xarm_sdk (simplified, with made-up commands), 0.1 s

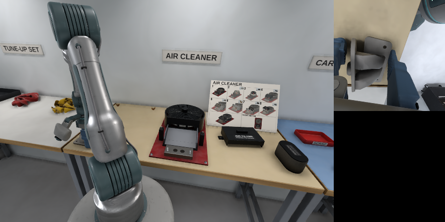R 397 149 13, -11 6 -99, -84 53 12, 90. Base. Camera -322 -41 536, 85 -27 -45, -29 -96 2
arm.set_servo_cartesian([397.3, 149.4, 13.4, 172.8, -0.1, -121.9])
arm.set_gripper_position(850)
base.move(0.0, 0.0, 0.0)

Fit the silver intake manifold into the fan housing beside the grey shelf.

arm.set_servo_cartesian([396.9, 149.3, 13.2, 172.8, -0.1, -121.9])
arm.set_gripper_position(472)
base.move(0.1, 0.0, 0.0)
